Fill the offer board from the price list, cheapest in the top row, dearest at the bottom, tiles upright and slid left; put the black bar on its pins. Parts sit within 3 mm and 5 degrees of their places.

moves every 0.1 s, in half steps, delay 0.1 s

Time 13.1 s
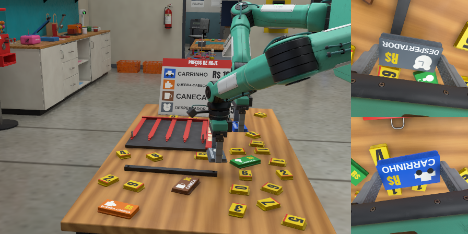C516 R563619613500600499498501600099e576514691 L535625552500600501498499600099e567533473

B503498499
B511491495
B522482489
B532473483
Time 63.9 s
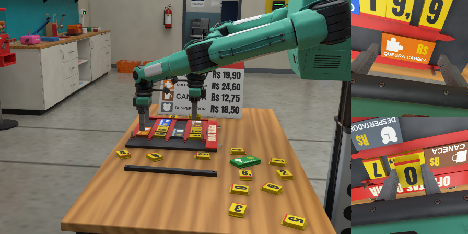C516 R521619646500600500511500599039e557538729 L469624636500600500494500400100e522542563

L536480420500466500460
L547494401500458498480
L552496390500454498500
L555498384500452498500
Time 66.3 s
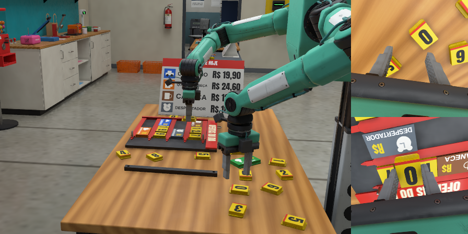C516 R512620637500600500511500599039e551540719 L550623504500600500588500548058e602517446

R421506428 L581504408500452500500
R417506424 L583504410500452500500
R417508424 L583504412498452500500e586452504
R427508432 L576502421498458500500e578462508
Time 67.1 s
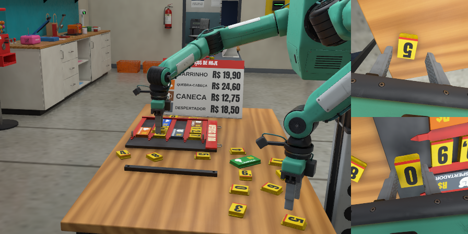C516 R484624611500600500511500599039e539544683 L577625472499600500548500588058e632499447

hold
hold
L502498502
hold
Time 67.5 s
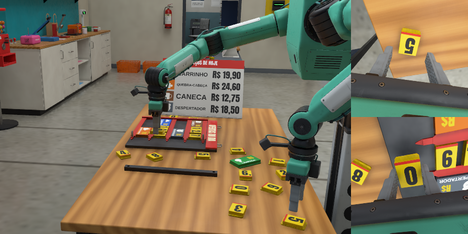C516 R483624611500600500511500599039e539544682 L578625472500600500547500588058e633498448

hold
hold
R502496504
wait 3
R504520500 L502526500
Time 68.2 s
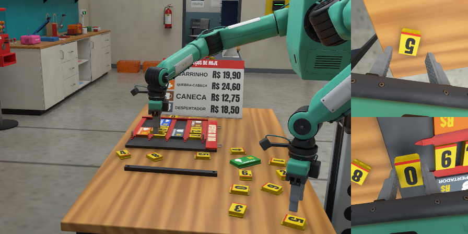C516 R483624611500600500511500599039e539543682 L578625472500600500547500588058e633498447

R504540500 L504554500
R502546500 L502560500
R502536502 L500548500
R504524502 L502528502
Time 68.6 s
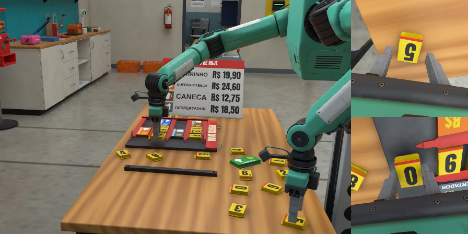C516 R483632611500600500511500599039e540548679 L578636472500600500547500588058e623504446

R504514504 L504510502500498500474
R505506510 L504500502
R505500518500500500510
R505500534502500500506
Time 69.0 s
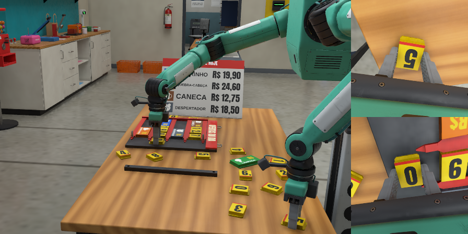C516 R484635612500600499511501599039e541549681 L578638472500600500546500589039e622505445

R508500549 L500496502
R510498557 L502478502
R508494553 L502456504500500500490
R506480533 L499442514e540482507
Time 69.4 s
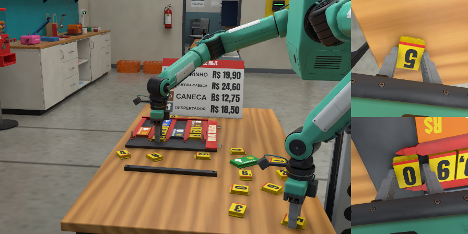C516 R485635623500600500511500599045e542548690 L578634472500600500546500589040e625503446

R502466504 L492440525
R497472460 L483448543500496500500
R493488425 L475460560500494500500
R495504425 L466476576500494500500
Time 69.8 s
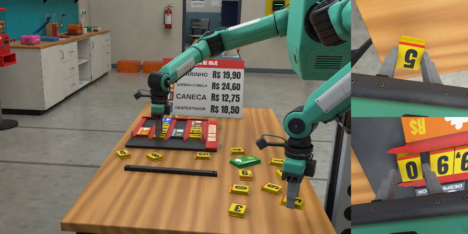C516 R485630619500600500511500599045e540546685 L575624479500600500545500590039e630501447

R496512448 L464488586500494500500
R500518478 L463494592500494500500
R502520500 L463496594500492500500
R504512522 L463496594500492500500
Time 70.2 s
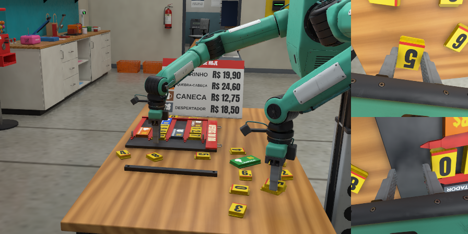C516 R483634609500600501511499599045e540549677 L567622497500600500540500591039e616510445

R507504535 L463496594500494500500
R506498533 L463498592500494500500
R505498520 L463498592500492502500
R503498510 L463498590500492502500
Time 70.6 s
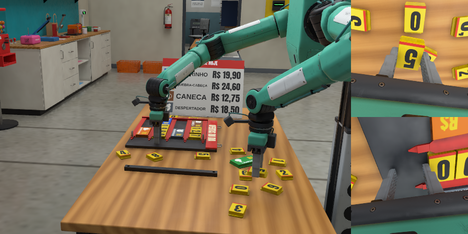C516 R484635615500600500511500599045e541548683 L559622516500600500535500594039e595520447

R504494504 L463498590500494500500e395546534
R502476502 L463498592500494500500e388538544
R504456500 L463498594500492500500e392536550
R516442505 L463498592500492500500e404540555
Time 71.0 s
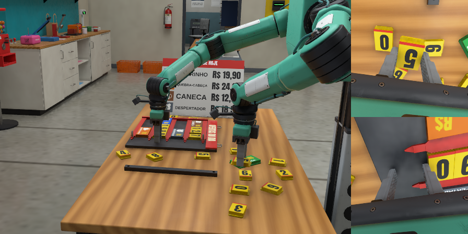C516 R484632615500600500511500599045e540546685 L550622535500600500530500595039e572529456

R533440510498504500513 L463500592500494500500e409542561
R559458520500508500500 L465500592500494502500e413536566
R580480528500510500500 L463500592502492502500
R600492535500512500500 L463500590502492500500
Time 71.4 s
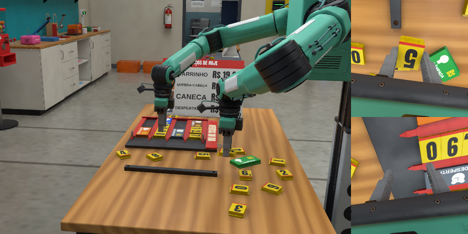C516 R495622619500600500515500599058e541541697 L541622557500600500524500597039e554537471

R611494538500514498500 L463500592500494500500
R617494541500514498500 L463500592500494500500
R617496541500514498500 L463502592500492502500e438522584
R617496541500514500500 L463502590500492502500e444518584
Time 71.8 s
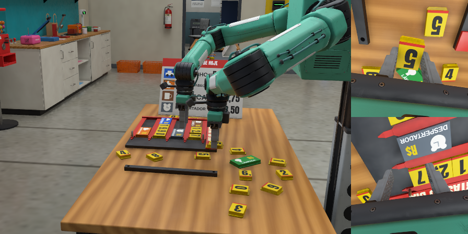C516 R519621627500600500525500597058e548541713 L532623577500600500519500598039e540544488

R617496539500514500500 L461500589500494500500e450518587
R617496539500514498500 L461500589500494500500e455516587
R615496539500514498500 L463502588502492502500
R604496536500514498500 L468502580502494502500
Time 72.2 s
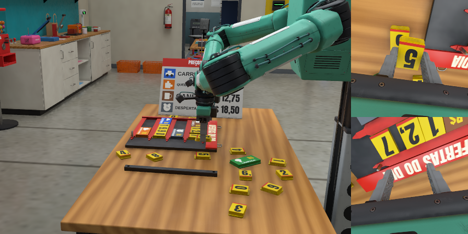C516 R540620635500600500534500594058e556543725 L525624594500600500515500599039e531547506

R590496529500512498500 L473504568500494500500
R567498521500508500500 L480502549
R543498513500504500500 L488500531
R522498506 L495498514
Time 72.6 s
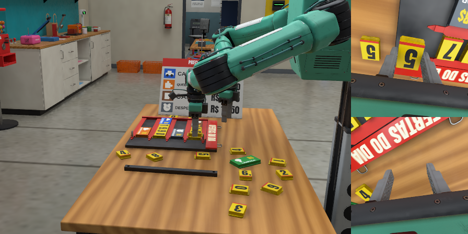C516 R557619641499600500541500591058e562545731 L519625607500600499511500599039e527549517

hold
hold
hold
hold
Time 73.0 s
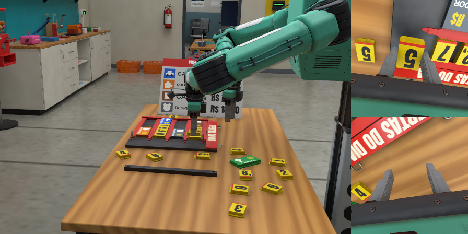C516 R559619641500600500541500591058e562545732 L519624608500600500511500599039e527549518

L502498500500498500500
R502500498
hold
hold
R502498498
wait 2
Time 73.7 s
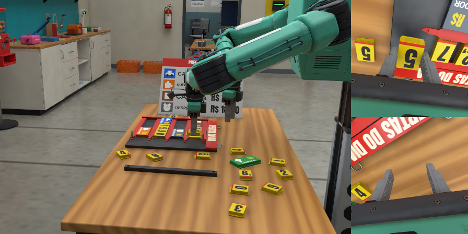C516 R559619641500600500541500591058e562545731 L519624608500600500510500599039e527550518

R503502486 L502520498
R502504468 L502540498
R502506452 L502544498
R502508440 L500536500
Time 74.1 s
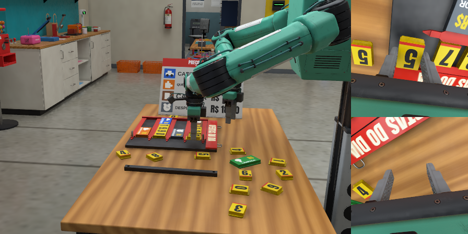C516 R559620635500600500541500591058e558547726 L519631608500600500510500599039e528553519

R503510426 L502526500
R504512420 L502516500
R503514426 L504506506
R503514436 L505500516500500500510
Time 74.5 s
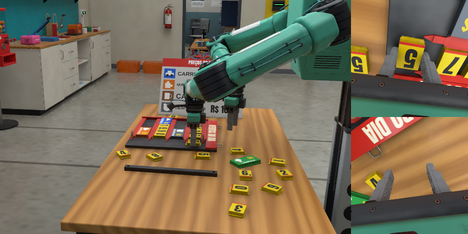C516 R559623619500600500541500591058e551553710 L519635608500600500510500599039e529555520

R503510454 L506498533500500500506
R502508472 L506498549
R503504488 L508498557e490502553
L508496551
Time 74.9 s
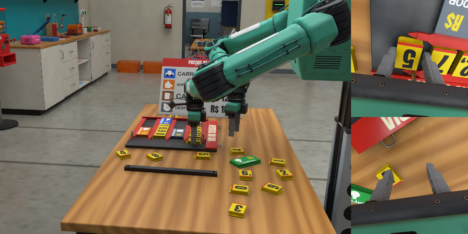C516 R559625612500600500541500591058e549556703 L520635617500600500510500599045e527556528

R502498500 L506480531
L502466502
L497472458
L495490425
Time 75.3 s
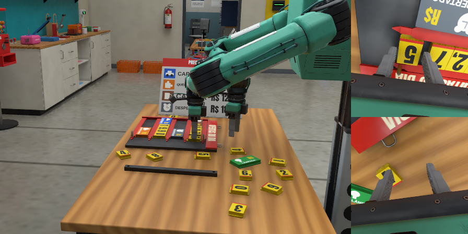C516 R559625612500600500541500591058e549556703 L520631618500600500510500599045e526554528

L495504425
L496512448
L498518474
L502520498
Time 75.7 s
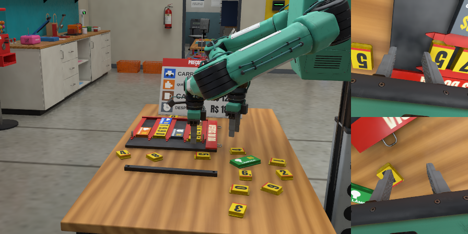C516 R559625611500600500541500591058e549556703 L519633606500600500510500599045e529553517

L505514520
L506504533
L506498531
L505498520
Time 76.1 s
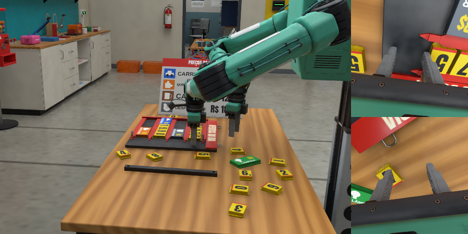C516 R559625612500600500541500591058e549556703 L519635611500600500510500599045e528555522

L503498512
L502494504
L502476500
L502456498500502500500
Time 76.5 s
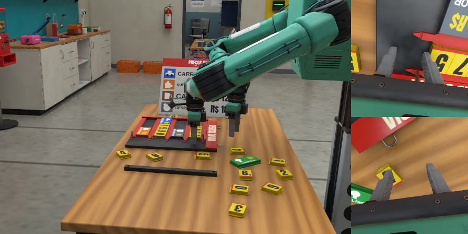C516 R559625612500600500541500591058e549556703 L520633612500600500510500599045e528555523

L500442496500508500500
L500442496500518500513e486464493
L498460498500532500500e486466497
L498480498500544500500
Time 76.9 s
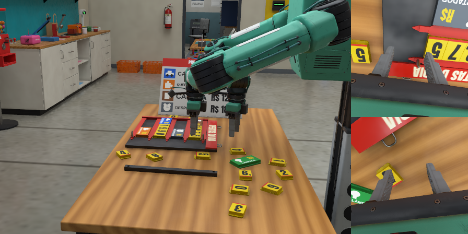C516 R559625612500600500541500591058e549556703 L519623612500600500524500597058e525548521

L498492496500554500500
L498492496500560500500
L498494496500564500500
L496494496500564500500
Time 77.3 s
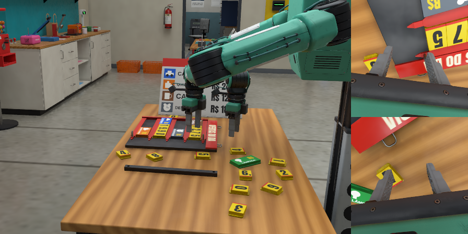C516 R559625612500600500541500591058e549556703 L518621611500600500562500578058e524544521

L496494496500564500500
L496492496500564500500
L496492496500566500500
L496494496500564500500e494478504
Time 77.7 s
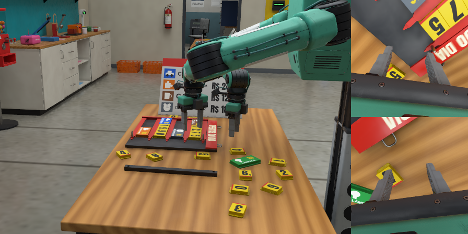C516 R559625612500600500541500591058e549556703 L517620610500600500592500540058e523540521

L496494496500556500500
L498494498500548500500
L500496498500536500500
L500496500500524500500
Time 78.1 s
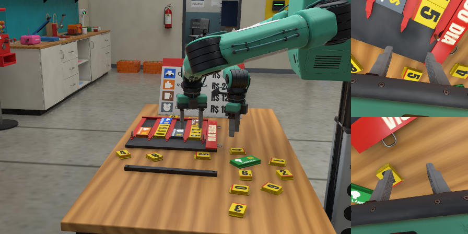C516 R559625612500600500541500591058e549556703 L516619609500600500600500505058e522537521

L500496500500512500500
hold
hold
hold
B497502501
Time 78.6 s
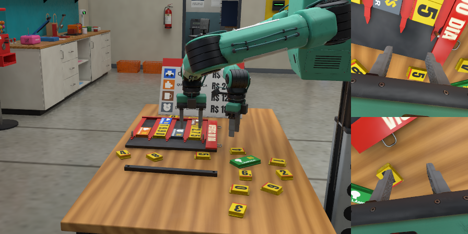C516 R559625612500600500541500591058e549556703 L516619609500600500600500499058e522536521

B489509505
B478518510
B468526515
L509496489 B459532518
